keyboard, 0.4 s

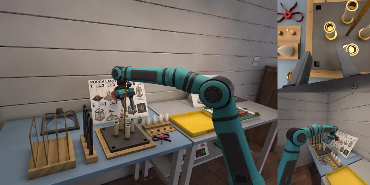R -26 399 885, 32 87 -38, -77 1 -64, 44. Base. Camera 555, 2 31 95, 100 -7 0

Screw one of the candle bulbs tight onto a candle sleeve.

> d60 f33 w41 q22
